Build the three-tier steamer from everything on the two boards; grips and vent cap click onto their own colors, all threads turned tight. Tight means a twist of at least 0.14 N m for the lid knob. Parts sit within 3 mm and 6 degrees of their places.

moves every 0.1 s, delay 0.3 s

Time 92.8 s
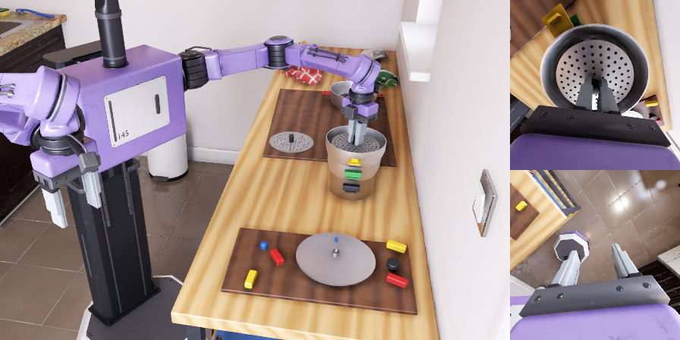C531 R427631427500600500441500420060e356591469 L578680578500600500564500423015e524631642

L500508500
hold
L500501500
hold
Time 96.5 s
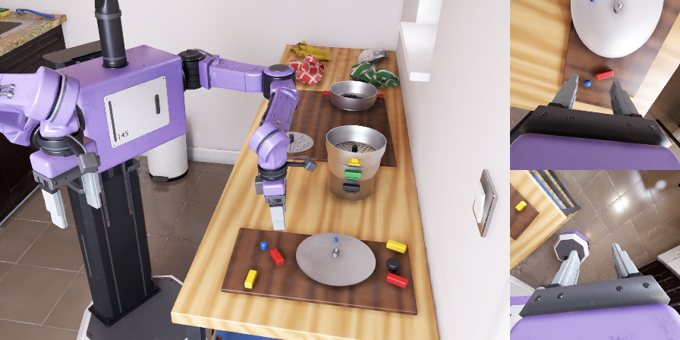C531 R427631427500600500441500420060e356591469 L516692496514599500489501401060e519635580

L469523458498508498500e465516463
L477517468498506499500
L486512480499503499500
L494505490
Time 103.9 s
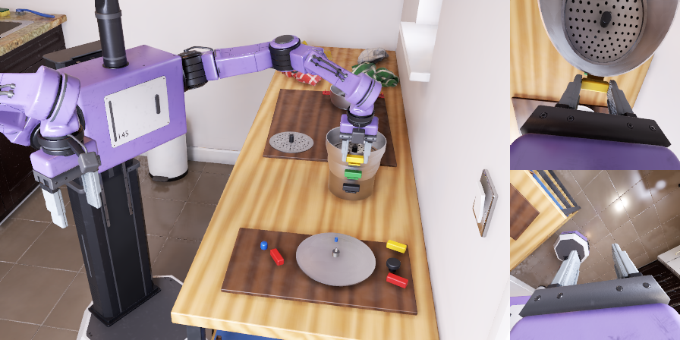C531 R427631427500600500441500420060e356591469 L573677553504598517598500481047e527622615

L501516503
L501516503
L501514503
L501509502
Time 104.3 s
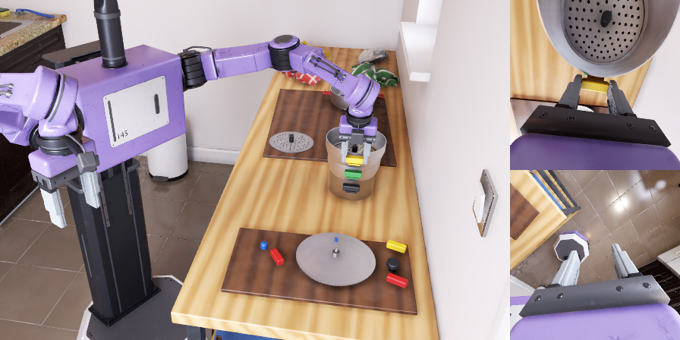C531 R426631427500600500441500420060e356591469 L573678553505599517598499480047e527622615

L501502501e501504500
L501498501
L501494500
L500494500
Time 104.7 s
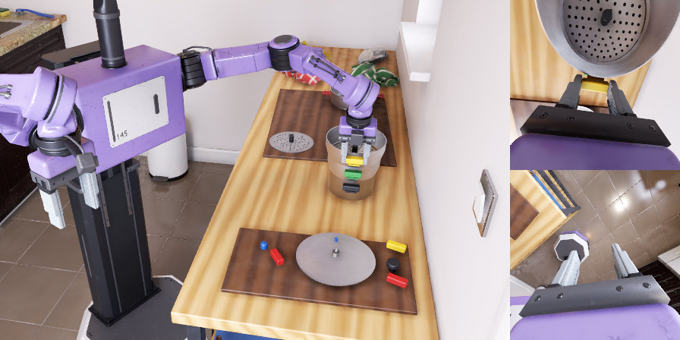C531 R426631427500600500440500420060e356591469 L573678552505598517598499480047e528622615

hold
hold
hold
hold
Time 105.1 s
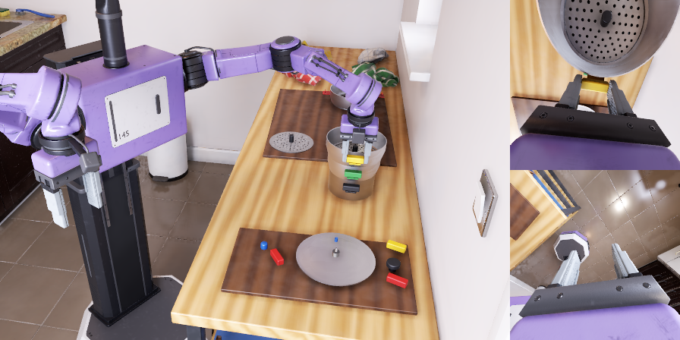C531 R427631427500600500441500420060e356591469 L573677553503599516598500481047e528623616

hold
L499499500
L499501499
hold
L499502499501500500513
hold
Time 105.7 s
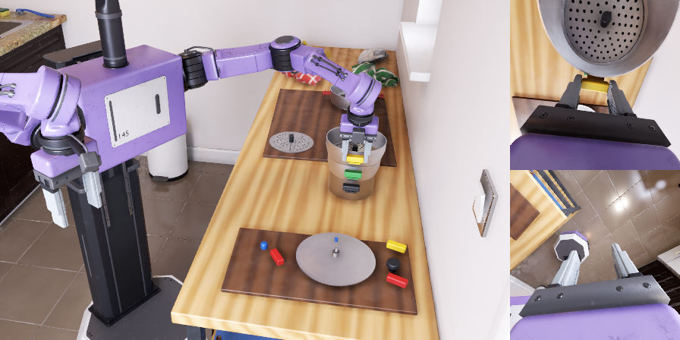C531 R427631427500600500441500420060e356591469 L573677553504599516598500481047e528622616

L500501500
hold
L500499501
L500493499
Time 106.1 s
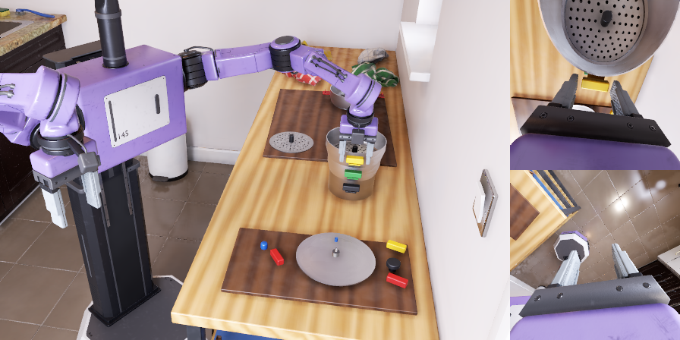C531 R427631427500600500441500420060e356591469 L573677552504598517598500481060e528623615

L499486498
L498481497
L496479500
L489477507
L481476517500500500480
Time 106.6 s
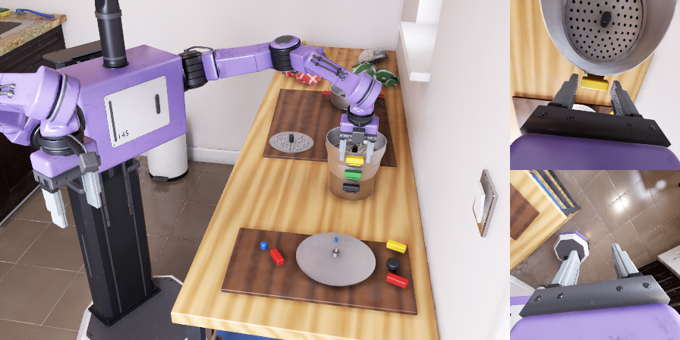C531 R427631427500600500441500420060e356591469 L573675552504598517598500481060e527622614

L473479527e496492537
L468483533e494495543
L472489529e494498537
L479494521e495499526
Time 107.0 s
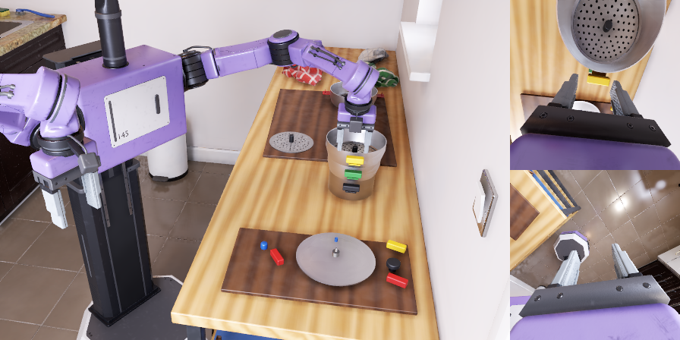C531 R427631427500600500441500420060e356591469 L570668554504598517598499481049e526618618

L488498511
hold
hold
hold
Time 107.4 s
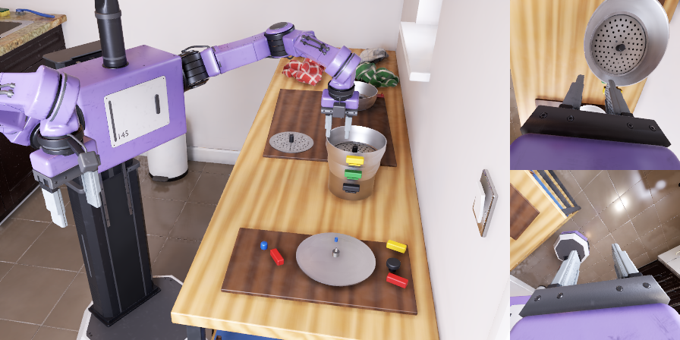C531 R427631427500600500441500420060e356591469 L560663564504599517598499480040e524616632

hold
hold
B500500503
B500500509
B500500516
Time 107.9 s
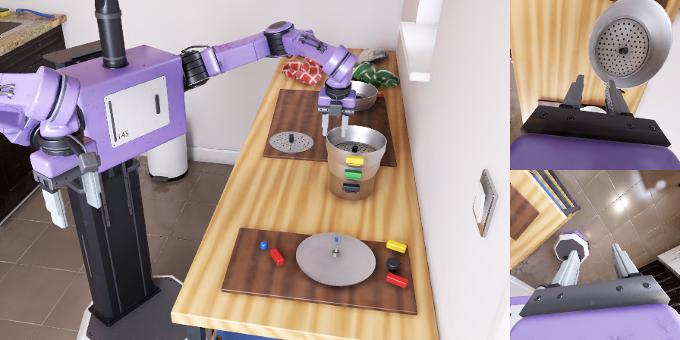C531 R427631427500600500441500420060e356591469 L559663564504598517598500480040e524616632

B500500523
L501500502 B500500529
R501500501 B500500536
L500500502 B500500541
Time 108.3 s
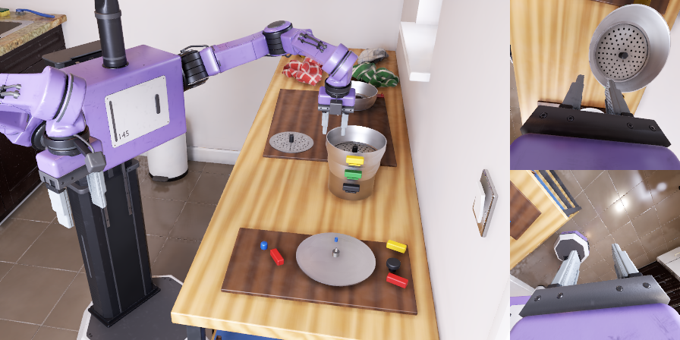C531 R430631427500600500442500418060e359591468 L560663568503598517599500483040e523616635

R501500501 B500500547
B500500552
L500500501500499500500 B500500557
B500500562
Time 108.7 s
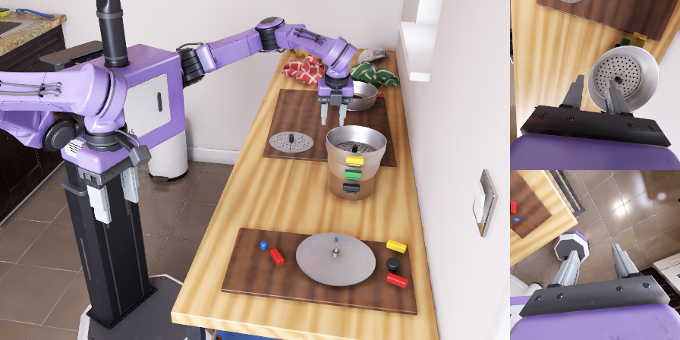C531 R446631431500600500451500413060e371591464 L560663584501598517600500493040e517616647

B500500566
R501500500 B500500570
B500500574
B500500578
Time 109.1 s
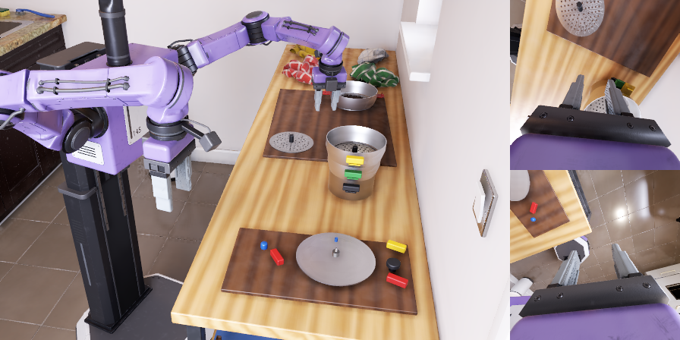C531 R471631441500600500466500406060e391591460 L558663611498598517599500510040e504616665

R500499501 L500500501 B500500580
B500500582
B500500584
B500500586
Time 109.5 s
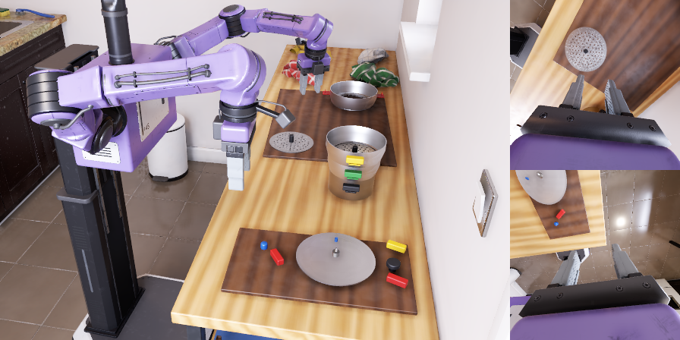C531 R500631459499600500488500401060e418591461 L547663644495598517595500532040e484616686

B500500587
B500500587
L499499500 B500500586
B500500585
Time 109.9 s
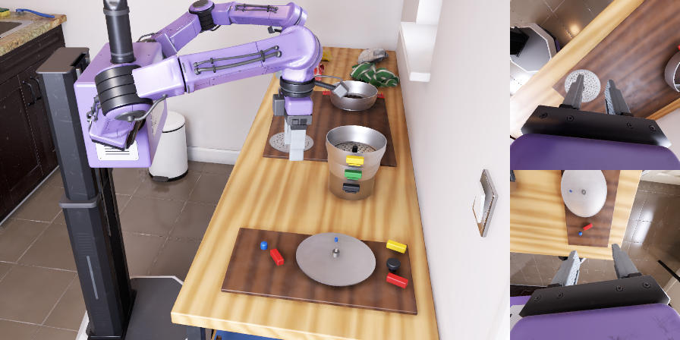C531 R530631491499600500516500401060e454591472 L524663682490598514582500557040e447616706

B500500584
B500500583
B500500581
B500500578
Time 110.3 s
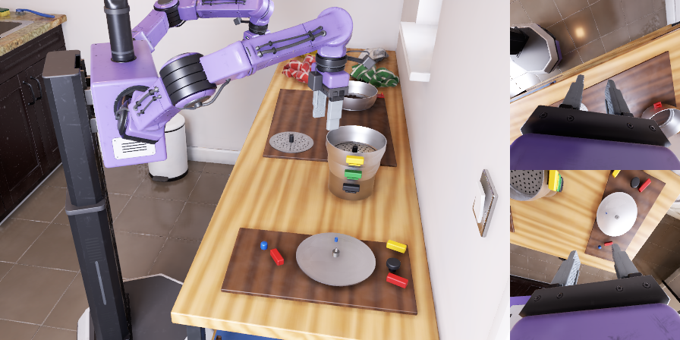C531 R547631522499600500537500407060e474591484 L499663707487598512567500574040e423616712

B500500574
B500500570
L500500499 B500500566
B500500562
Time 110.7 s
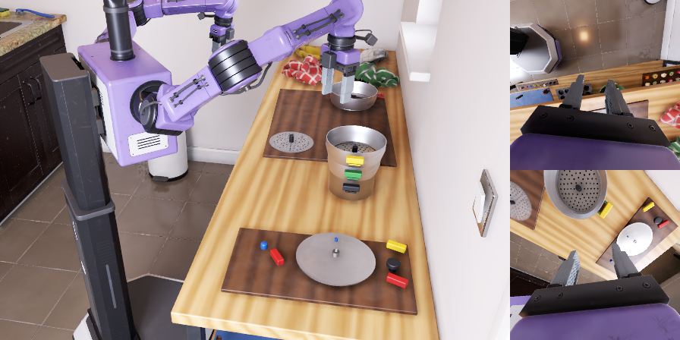C531 R557631559499600500558500419060e496591504 L465663727485598508548500588040e391616713

B500500558
R500500499 B500500553
B500500547
L501500500 B500500540
